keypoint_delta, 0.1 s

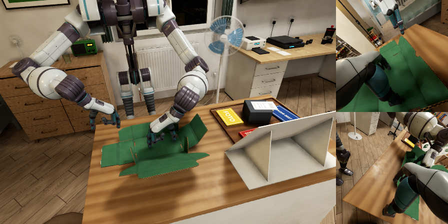R -335 565 707, -14 99 -2, 97 14 22, 65, tips 22 0 153, 22 116 154, 9 54 93. L -65 618 639, -1 100 0, 95 1 33, 67, tips 21 3 153, 21 -115 155, 9 -54 91. Base. Camera 640, -3 57 82, 100 5 0

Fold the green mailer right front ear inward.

R501502498499499499499499500t500501500i500500500m500500500 L502515500493501499502499502t501498500i500498500m500500500 B500500500
